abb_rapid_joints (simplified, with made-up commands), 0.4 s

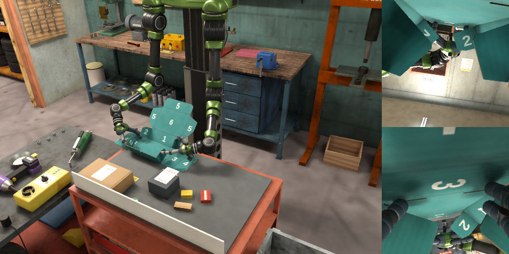R joints 11 1 76 58 -61 160, 484 -119 854, -15 75 -65, -99 -12 9, 84, tips 0 -51 145, 12 51 147, -12 50 147. L joints 27 3 65 86 -75 156, 474 163 917, -2 -99 -16, 100 -1 -5, 126, tips 0 80 142, 12 -79 143, -12 -79 144. Torso joints 748. Base. Camera 1650 1180 1968, -69 -51 -52, -57 82 -4
T_ROB_R: MoveAbsJ [11.5,1.4,76.4,58.1,-60.7,159.8], v10, fine, tool0;
T_ROB_R: g_MoveTo 83.9;
T_ROB_R: Set_thumb [0.0,-50.8,145.2];
T_ROB_R: Set_index [11.5,50.5,146.7];
T_ROB_R: Set_middle [-11.5,49.7,147.1];
T_ROB_L: MoveAbsJ [26.6,3.2,65.3,86.5,-74.8,156.0], v10, fine, tool0;
T_ROB_L: g_MoveTo 126.1;
T_ROB_L: Set_thumb [0.0,80.1,142.3];
T_ROB_L: Set_index [11.5,-79.2,143.4];
T_ROB_L: Set_middle [-11.5,-78.9,143.5];
Set_torso [747.6];
Set_base [0.0,0.0,0.0];

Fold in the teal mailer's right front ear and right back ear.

T_ROB_R: MoveAbsJ [11.5,2.0,74.0,58.2,-59.9,158.3], v30, fine, tool0;
T_ROB_R: g_MoveTo 88.1;
T_ROB_R: Set_thumb [0.0,-54.2,145.7];
T_ROB_R: Set_index [11.5,51.8,146.9];
T_ROB_R: Set_middle [-11.5,51.6,147.1];
T_ROB_L: MoveAbsJ [23.7,3.1,62.3,90.7,-72.7,154.5], v60, fine, tool0;
T_ROB_L: Set_thumb [0.0,101.6,128.3];
T_ROB_L: Set_index [11.5,-101.2,129.4];
T_ROB_L: Set_middle [-11.5,-100.9,129.5];
Set_base [0.0,0.2,0.0];
